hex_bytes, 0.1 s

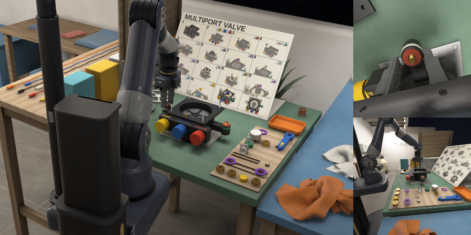R -4 784 1559, 0 100 -1, 55 1 84, 37. Base. Camera 870, 2 48 88, 100 -4 0

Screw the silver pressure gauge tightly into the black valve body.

8027FB78E800800800AA9800800800
